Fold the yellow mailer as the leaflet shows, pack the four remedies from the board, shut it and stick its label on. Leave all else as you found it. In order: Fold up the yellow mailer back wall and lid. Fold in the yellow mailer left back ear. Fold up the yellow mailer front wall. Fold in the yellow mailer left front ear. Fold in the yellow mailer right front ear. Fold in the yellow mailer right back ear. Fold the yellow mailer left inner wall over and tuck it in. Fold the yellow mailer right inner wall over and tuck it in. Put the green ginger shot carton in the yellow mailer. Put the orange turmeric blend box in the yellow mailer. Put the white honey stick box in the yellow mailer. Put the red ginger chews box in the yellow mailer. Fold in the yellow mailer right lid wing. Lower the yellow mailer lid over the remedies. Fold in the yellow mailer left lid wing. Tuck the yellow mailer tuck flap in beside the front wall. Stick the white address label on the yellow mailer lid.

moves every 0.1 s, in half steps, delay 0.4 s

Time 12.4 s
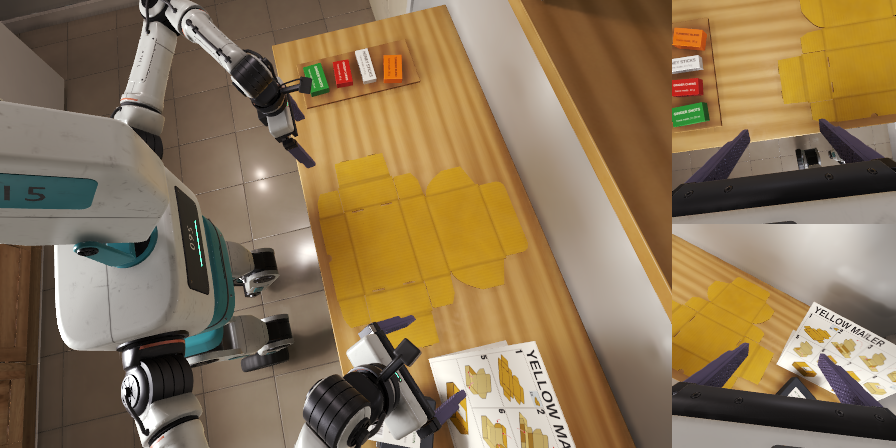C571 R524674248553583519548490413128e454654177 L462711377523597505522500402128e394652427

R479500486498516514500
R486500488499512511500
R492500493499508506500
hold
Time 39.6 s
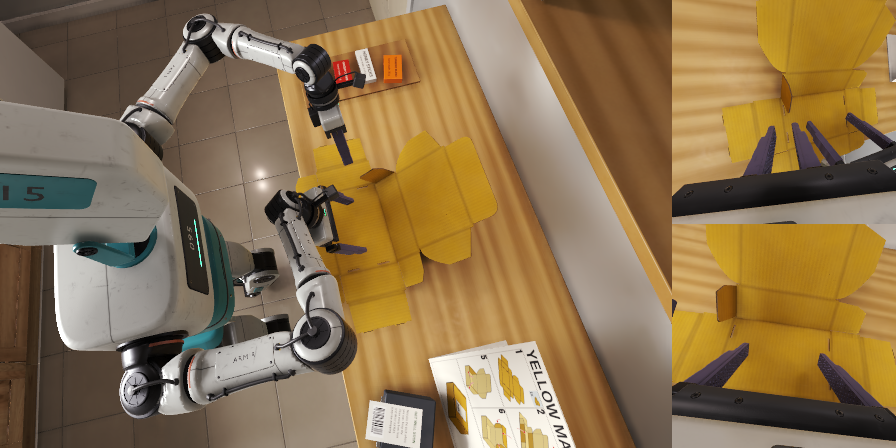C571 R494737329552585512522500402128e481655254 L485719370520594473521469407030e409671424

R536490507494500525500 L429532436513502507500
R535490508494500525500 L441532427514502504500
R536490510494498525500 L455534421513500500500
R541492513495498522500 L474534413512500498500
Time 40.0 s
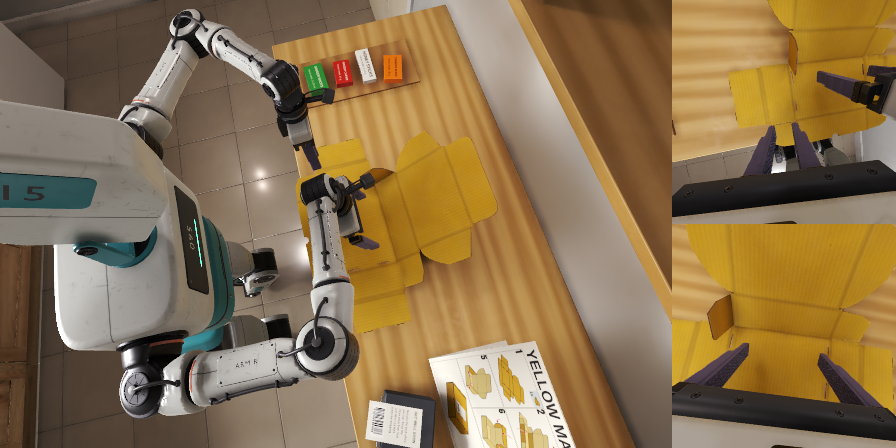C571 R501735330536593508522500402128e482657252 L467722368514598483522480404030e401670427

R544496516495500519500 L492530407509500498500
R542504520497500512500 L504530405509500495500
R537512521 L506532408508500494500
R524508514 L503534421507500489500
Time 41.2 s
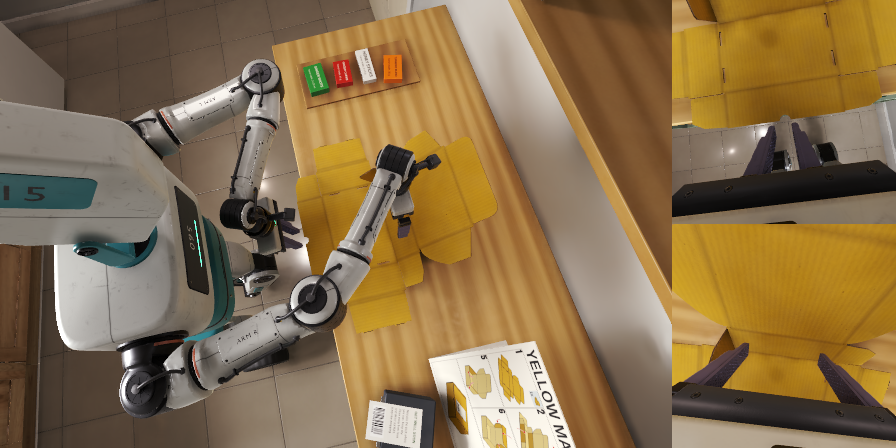C571 R518733337507600501522500402128e477665270 L453745322529595508522501402030e444673392

hold
L499500498
hold
L499498498
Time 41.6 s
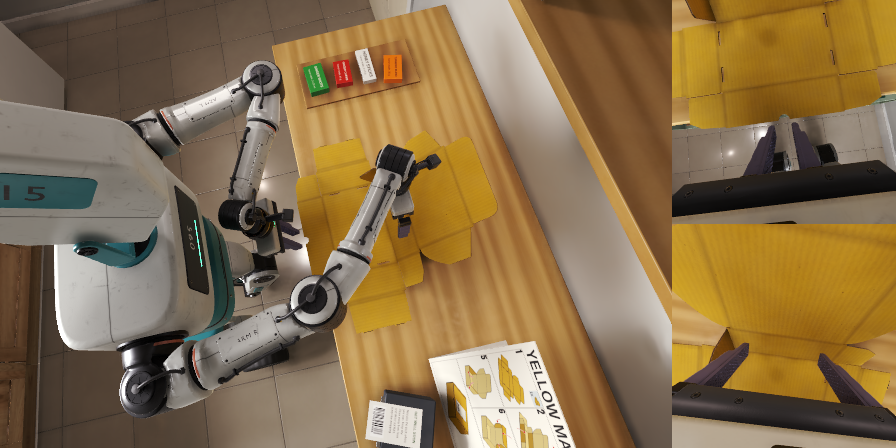C571 R518733337507600502522500402128e477665270 L453746322530595507522500402030e444674391

hold
L500500500
hold
R506512501
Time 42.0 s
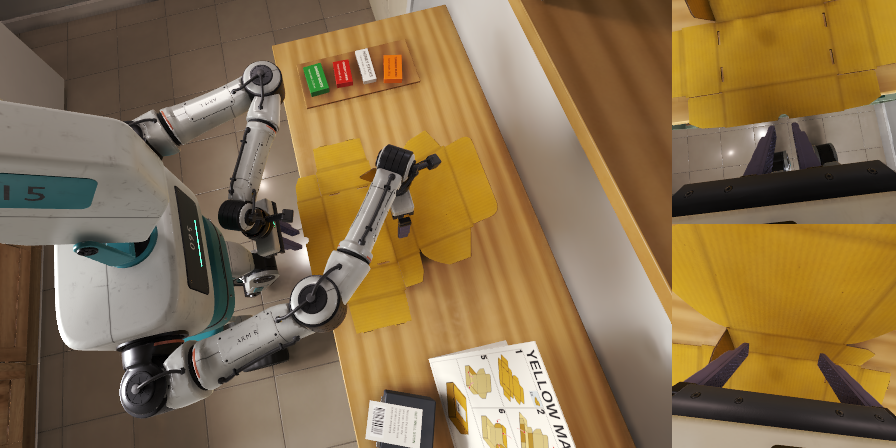C571 R518733337507600502522500402128e478665270 L452746322530595507522500402030e444674391

R514532499
R514540499 L502500499500500497500
R507532499
R501518502 L508502501501500494500
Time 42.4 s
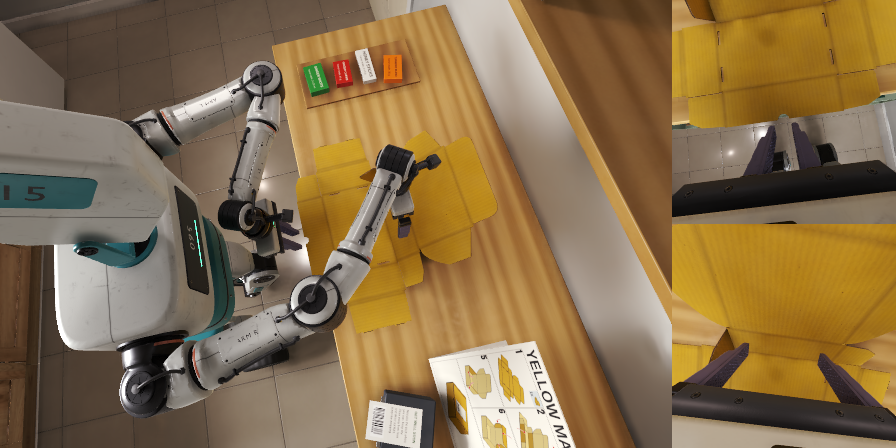C571 R518733337507600502522500402128e478665270 L452745322530595507522500402030e444674391

R500506500500500500500 L528508506501500489500
R483492495500500503500e506486488 L531508506503500488500
R453474489498500507500
R431472484497500512500 L503500500
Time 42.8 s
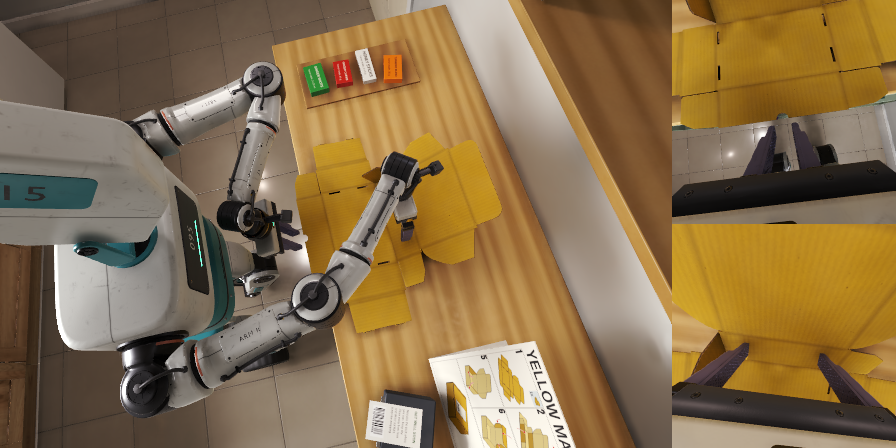C571 R520740337507600502522500402128e477669271 L453745322531595507522500402030e444674391

R425492483495500522500
R428508483492500529500
R426512485492500532500
R436520484494500528500
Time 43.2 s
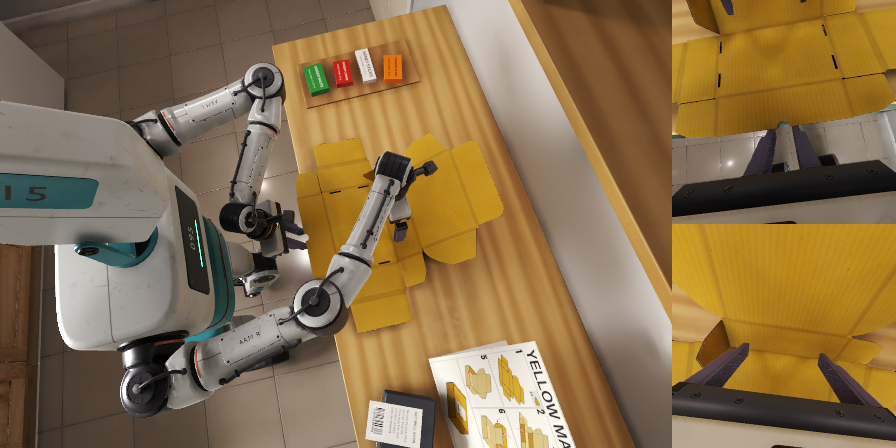C571 R516738336505600501522500402128e478667268 L457747323537592508522500402030e445675390

R456536489496500521500e498524501
R475540494497500512500 L503500500
R490534497 L507500502
R497530500 L510500503
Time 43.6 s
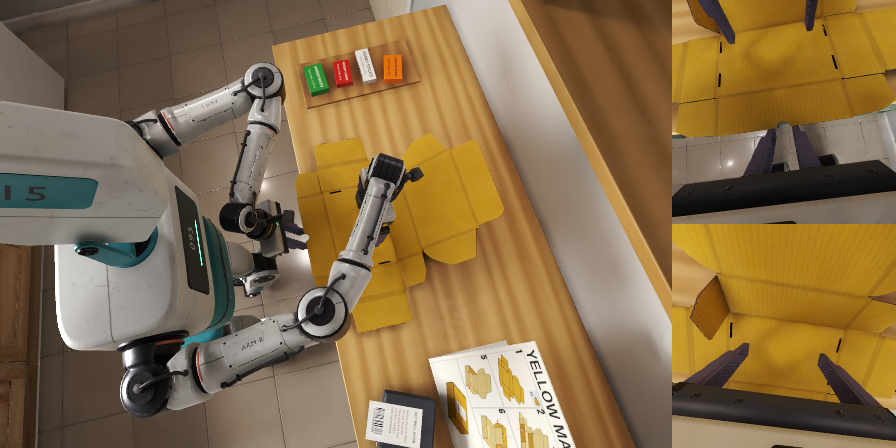C571 R498739332483599496522500402128e480668265 L457747323537592508522500402030e445675391

R500532500 L512500503
R502532499 L521490504500500497500
R502528499 L533472507502500493500
L553462512501500489500
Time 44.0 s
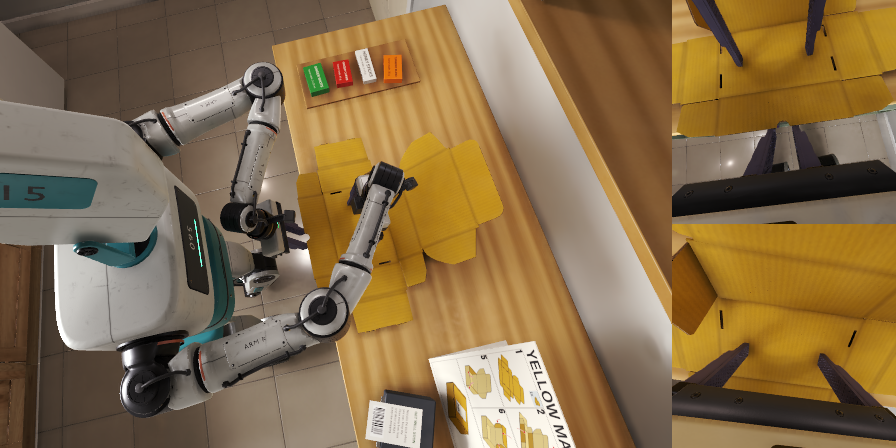C571 R493746331476597495522500402128e480673266 L458747323537593508522500402030e444675391

L572462517503500488500
R497528500 L582472519505500483500e495474509
L585484520506500475500
L578498517504500476500
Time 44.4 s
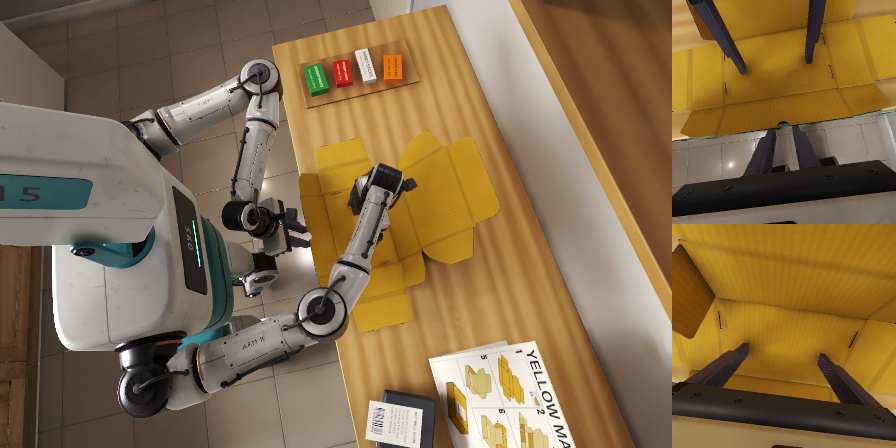C571 R494747331477597495522500402128e479674266 L461743323539592509522500402030e444673391

L561516515503500485500
L523512507500500500500
L473490496495500517500
L441482496490500526500
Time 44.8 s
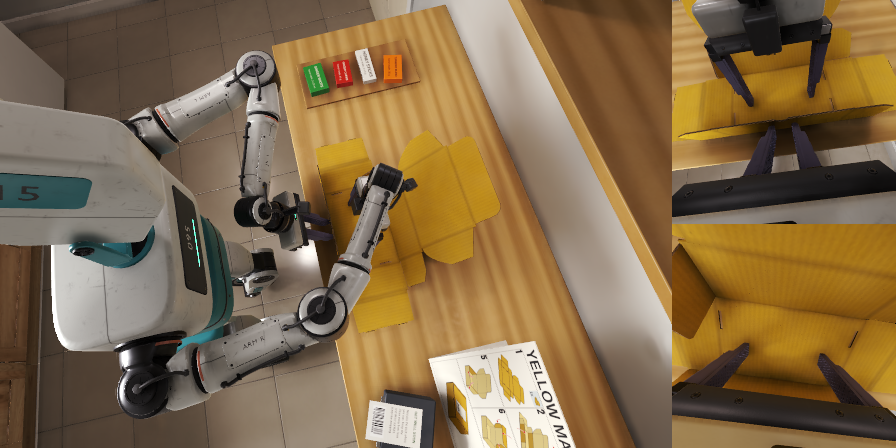C571 R494747331477597495522500402128e479674266 L476738327551585512522500402030e443669393

L429492511486502527500e467492549
L431502529480502523500e445502575
L434506542475502520500e419512590
L450506537478502515500
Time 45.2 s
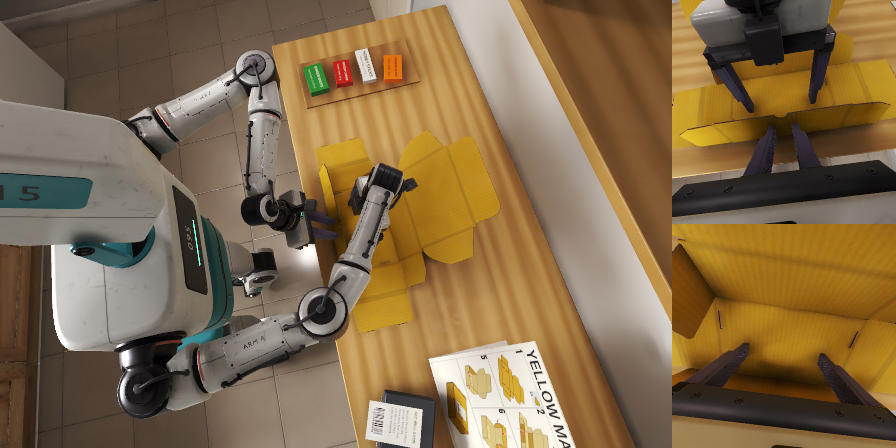C571 R494747331477597495522500402128e479674266 L478739327549586511522500402030e442669394

L477506519
hold
L503502500
hold
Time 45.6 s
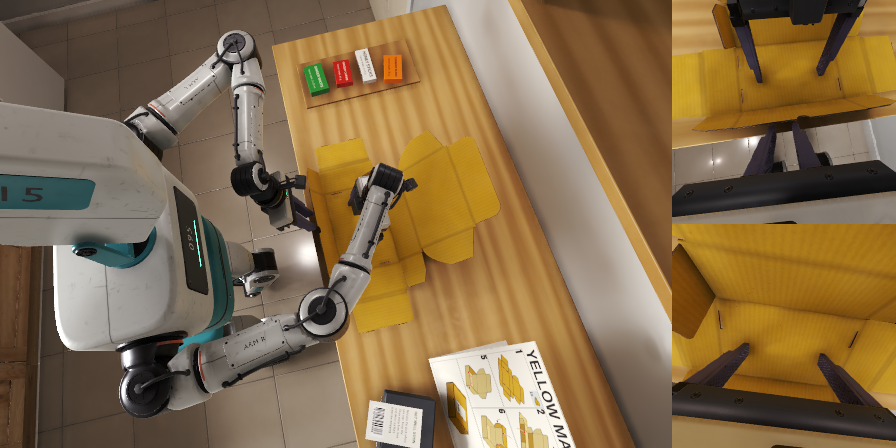C571 R494747331477597495522500402128e479674266 L461738334533594495521488403030e431670409

hold
hold
L504502502
L507502502
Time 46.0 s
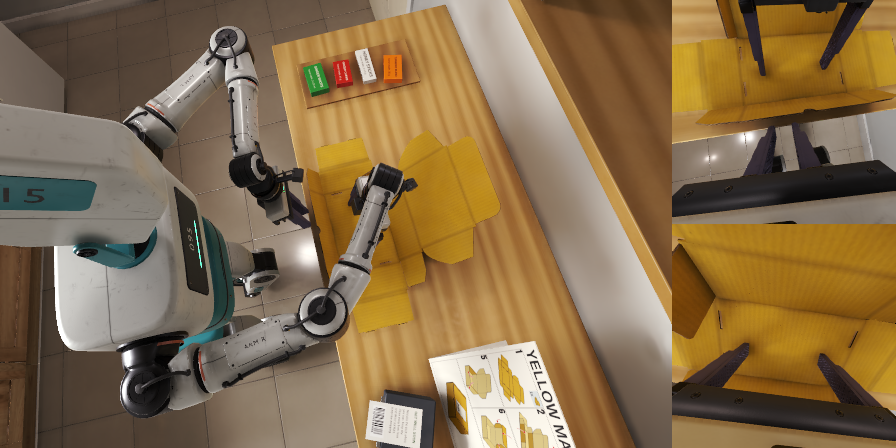C571 R494747331477597495522500402128e479674266 L459738335531595493521486403030e426671413

hold
hold
hold
L496506539488498497470
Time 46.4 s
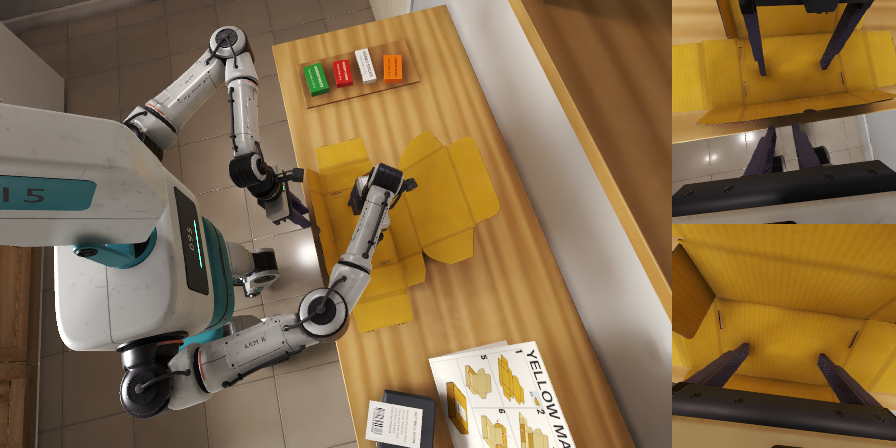C571 R494747331477597495522500402128e479674266 L460738335531595493521486403030e426671413

L491510579476498496500
L488510597472500494500
L490508593474500493500
L495506586482498494500
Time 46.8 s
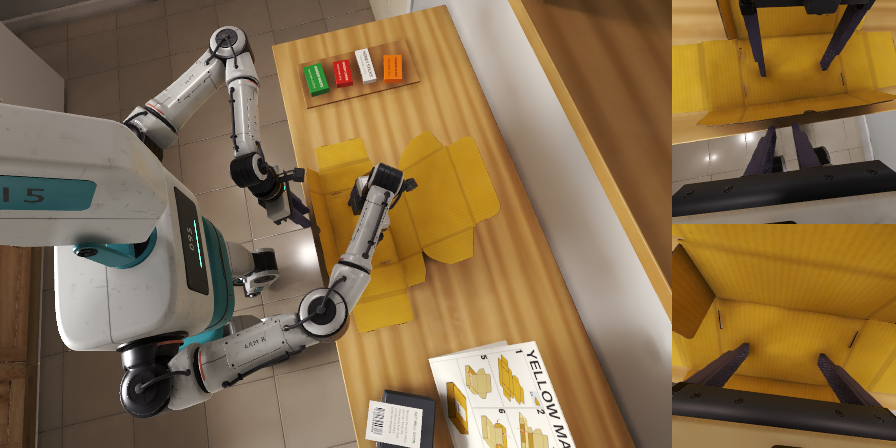C571 R494747331477597495522500402128e479674266 L460739335531595492521485403030e426671413

L503504577491498495500
L523498558498496491500
L545490541503494488500
L556488525502498496500e528492500
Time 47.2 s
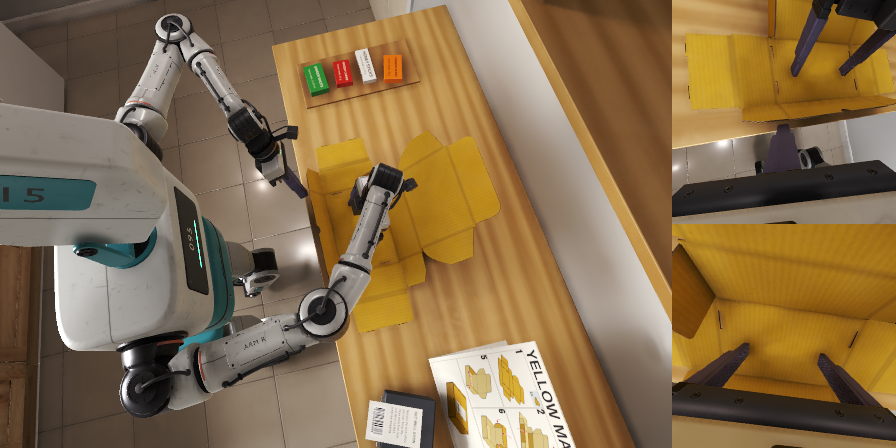C571 R494747331477597495522500402128e479674266 L457740353535590475521467408000e389675430

L557486508499502506500e556492499
L555486489499504511500e576492496
L549488471497504512500
L538492457497506515500
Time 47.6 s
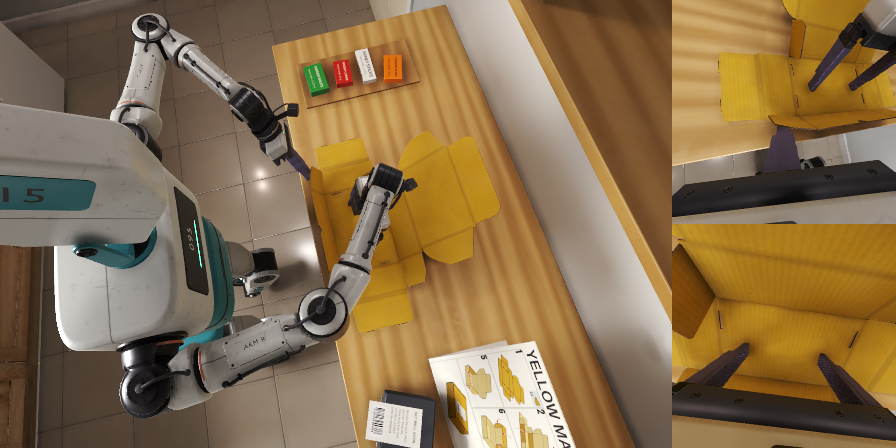C571 R494747331477597495522500402128e479674266 L462739366542587473520462410000e375675431

L527494448497506515500
L514502443497506515500
L501508443494506515500
L491516451496506514500
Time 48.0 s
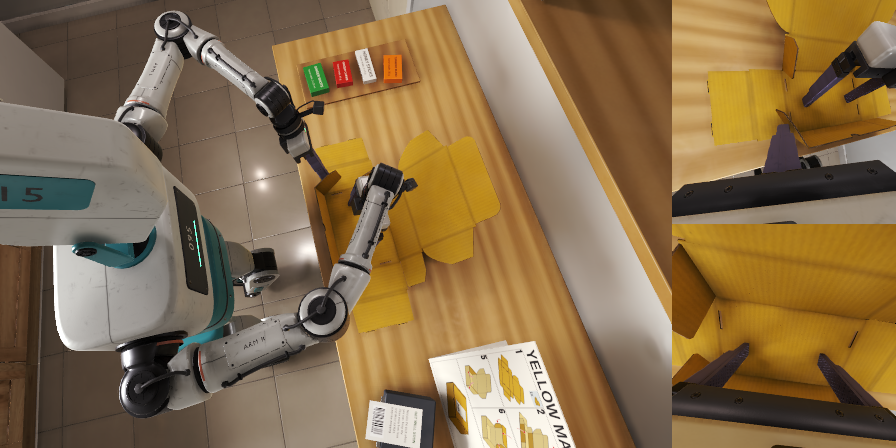C571 R494747331477597495522500402128e479674266 L474736363534589471521462410000e390673430

L484522461497504512500
L482522474497504510500
L482520484
L489512493498502504500
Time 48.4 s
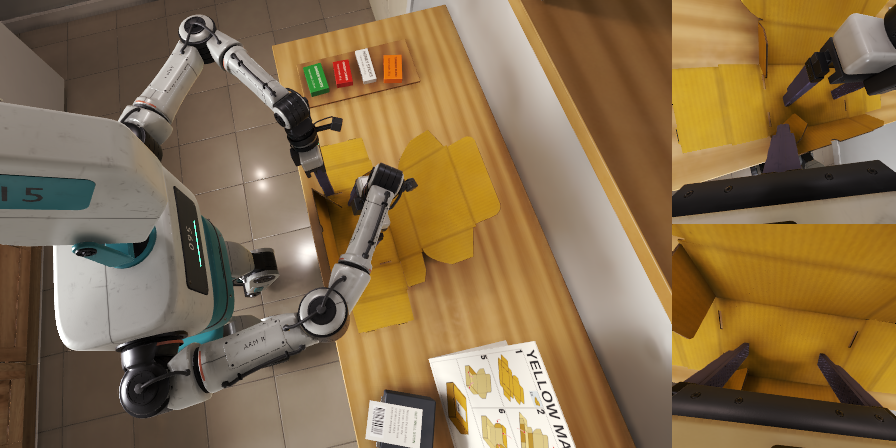C571 R494747331477597495522500402128e479674266 L475736350521592467521462410000e405673425

L499506498
hold
hold
L501502502
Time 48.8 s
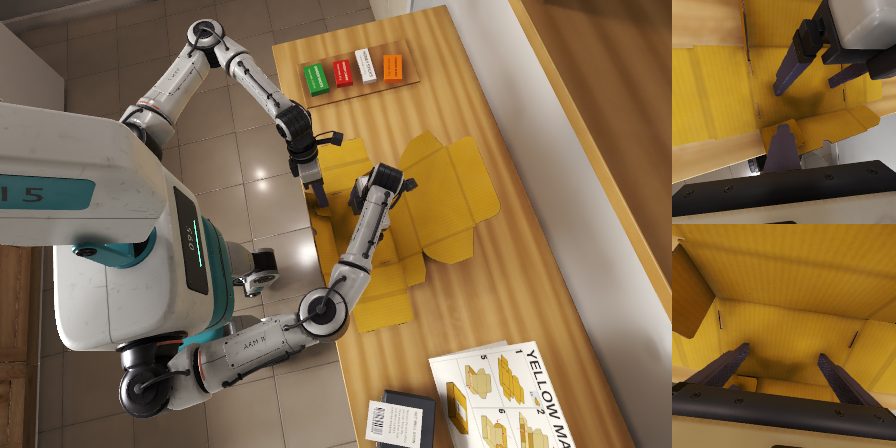C571 R494747331477597495522500402128e479674266 L471740345515593465520463409000e410674423

hold
hold
L501504502
hold
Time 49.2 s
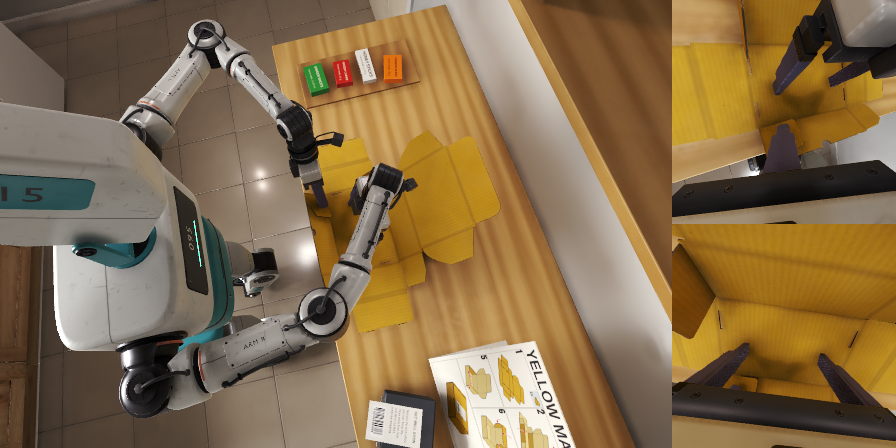C571 R494747331477597495522500402128e479674266 L471740345514593465520463410000e410675423

hold
hold
R519486505503500490460 L507476505500500500540
R539442510504500479460 L512448511499500498540e498474501
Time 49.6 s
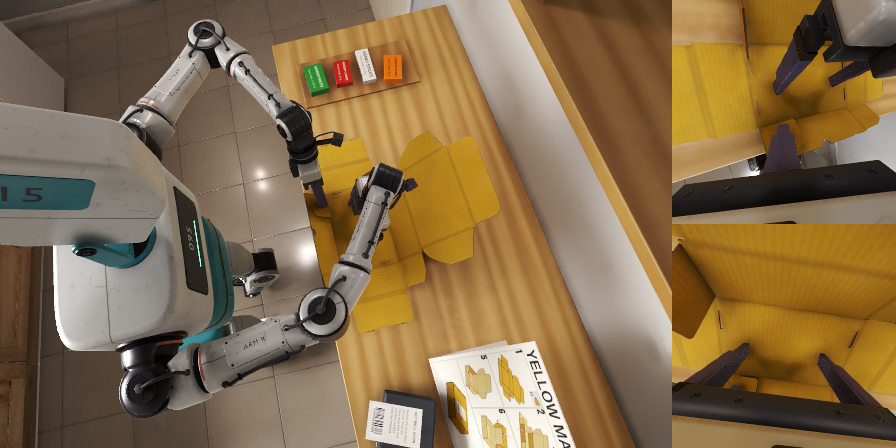C571 R494747331477597495522500402128e479674266 L471740345515593465520463410000e410675423

R550404511507500474460 L516428520500498497540
R547400504507500474500 L515424529503500500540
R533422471510500477460e513442436 L524438524509500505540
R516444433513502482460e521452386 L534458511517500509540
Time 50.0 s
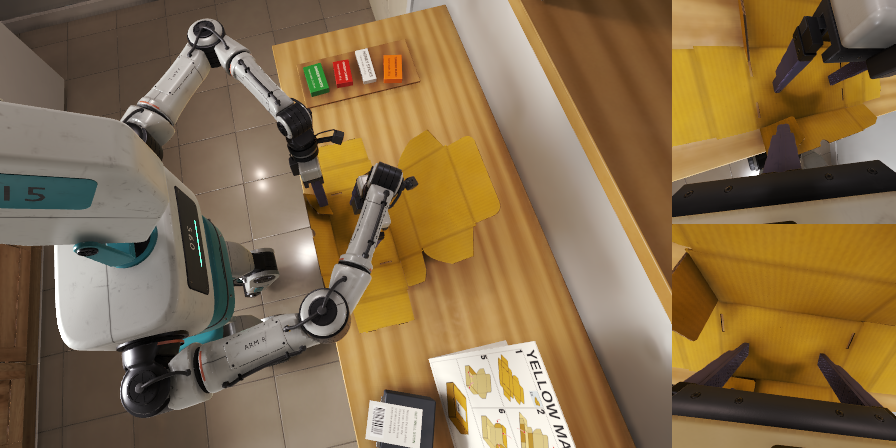C571 R496744331481598496522500402128e480673265 L472737346515592465520462410000e410674424

R500468408516502488460e518472355 L535482495526502510525
R490482398517500492460 L536500487529502510500
R485490397516500495460 L537512486529500510500e577470436
R483492396515502496460 L536520484527500512500
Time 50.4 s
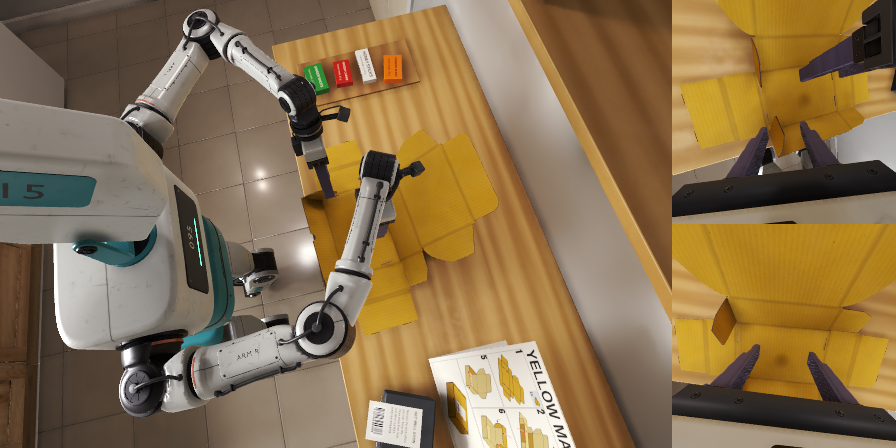C571 R505725328500600502522502402088e481660258 L476722351513594469522467408069e411667423

R478494395513502494469 L532534482523500510500
R467500401515500496500 L529548482518500506500
R445512418516500500500 L525560483
R425524437517500502500e442524398 L518568483
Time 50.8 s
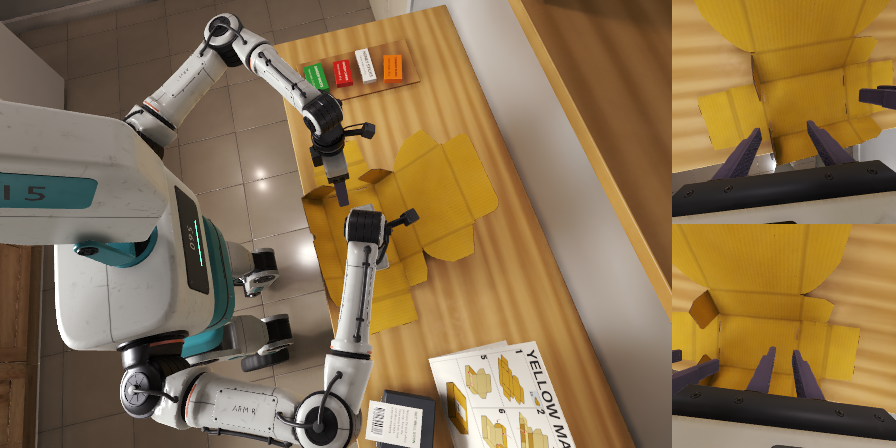C571 R503721309507599514522512403031e483656226 L483722349506599487522486404084e427661411

R411532456515500503500 L516572485
R403538468513500507500 L516568485
R406550478512498508500 L511552488
R419560488511498507500 L503534495e505508493
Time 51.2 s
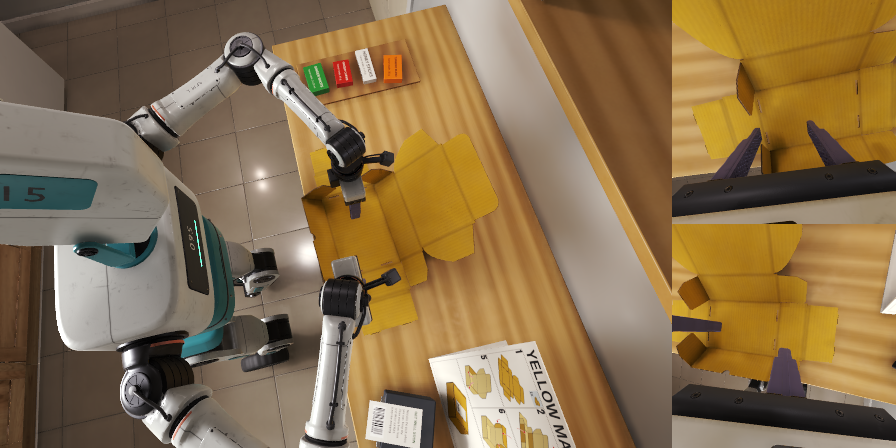C571 R493722286511596527521524405000e473661197 L490733344500600500523500403084e438662399

R452576513508500504500 L500524500e502504499
R485586532 L500520500
R501558527 L500518500
R503520510
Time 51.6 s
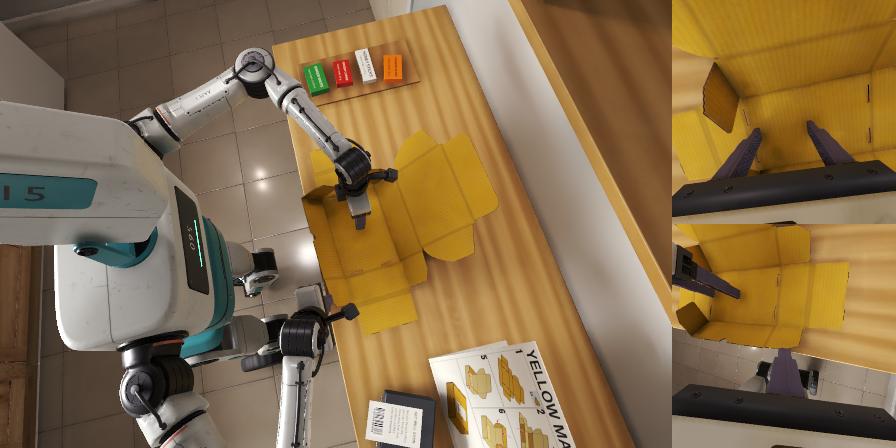C571 R473731280508593537521535409000e461667181 L493746341500600500523500403084e441669396

hold
hold
hold
hold
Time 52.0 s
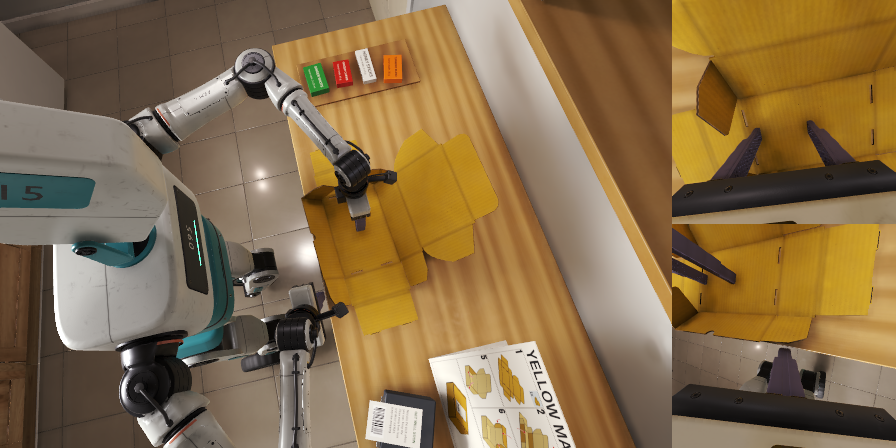C571 R469745285507592540520538410000e463674183 L493748341501600500523500403084e442669396

R504502499
R506502501
hold
hold
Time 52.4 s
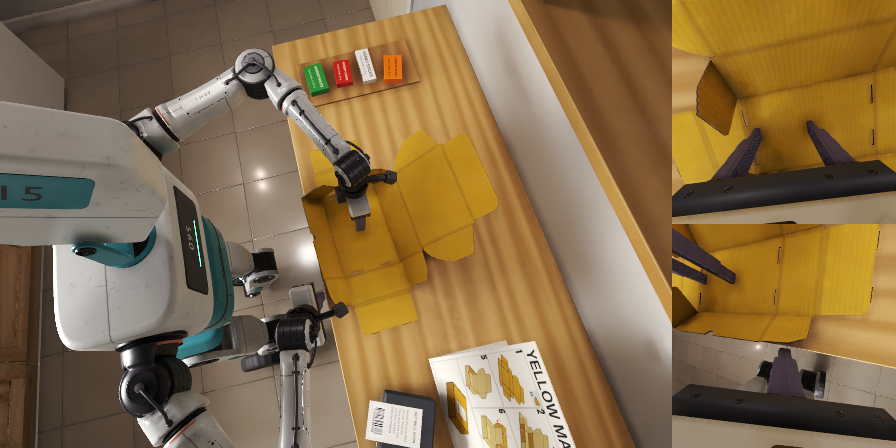C571 R469745285507592540520538410000e464674183 L493748341500600500523500403084e442670396

hold
R528494493501496494500
R552488489503496488500
R563480496505500483500
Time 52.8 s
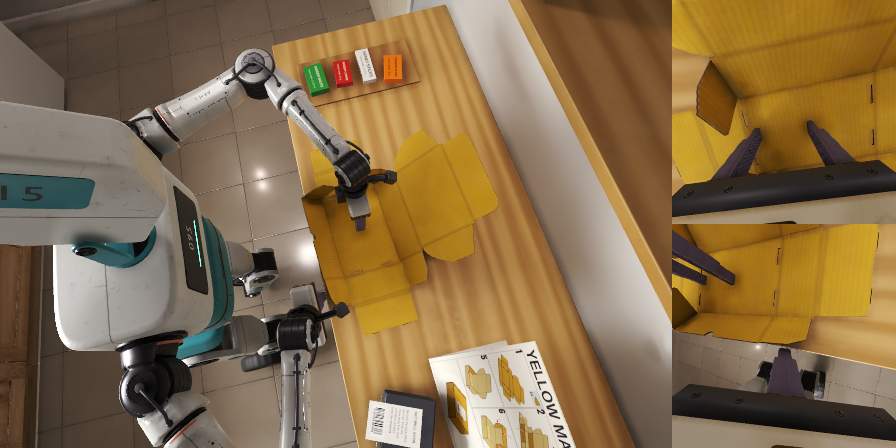C571 R469745285507592539520538410000e464674183 L493748341500600500523500403084e442670395

R563474506505504481500e499488498
R561474515503506485500
R556476525503504490500
R546480538500500500500
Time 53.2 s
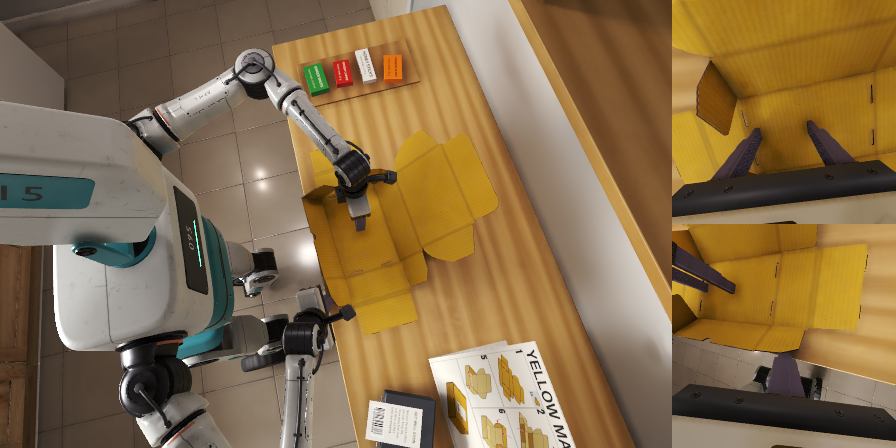C571 R476743283512591541524537410000e462673182 L493748341501600500523500403084e442670395

R531484549499498508500
R515490557497494512500
R499494560497494515500
R484502557495494517500e537490560
